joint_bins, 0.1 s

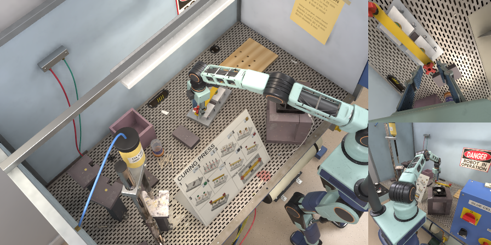R joints -27 67 -19 50 21 61 -65, 684 235 111, 7 4 -100, -97 25 -6, 46. Torso joints 375. Base. Camera -115 907 1746, 42 -30 -86, -70 -71 -9

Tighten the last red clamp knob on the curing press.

131 126 136 130 119 126 90 84 128 128 128 128
